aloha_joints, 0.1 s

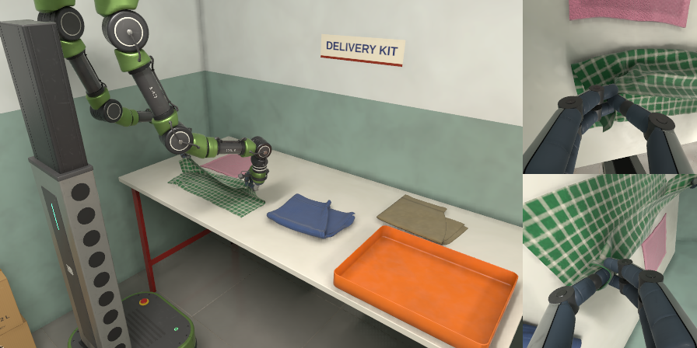R joints 20 12 67 6 -78 -91, 536 -270 911, 25 67 -70, 25 66 71, 0, tips 0 -5 144, 12 1 147, -12 1 147. L joints 11 13 64 53 -86 64, 549 186 912, 15 -22 -96, -7 -97 22, 0, tips 0 6 143, 12 1 146, -12 1 144. Torso joints 842. Base. Camera -575 -1377 1704, 66 62 -43, 67 -74 -2
[0.190, 0.226, 1.115, 0.926, -1.509, 1.121, 0.00, 0.000, 0.006, 0.143, 0.012, 0.001, 0.146, -0.012, 0.001, 0.144, 0.351, 0.206, 1.162, 0.098, -1.366, -1.580, 0.00, 0.000, -0.005, 0.144, 0.012, 0.001, 0.147, -0.012, 0.001, 0.147, 0.842, 0.000, 0.000, 0.000]

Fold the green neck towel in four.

[0.190, 0.175, 1.128, 0.921, -1.489, 1.113, 0.00, 0.000, -0.015, 0.131, 0.012, 0.020, 0.135, -0.012, 0.017, 0.135, 0.358, 0.169, 1.174, 0.060, -1.344, -1.607, 0.00, 0.000, 0.020, 0.129, 0.012, -0.021, 0.134, -0.012, -0.020, 0.134, 0.842, 0.000, 0.000, 0.000]
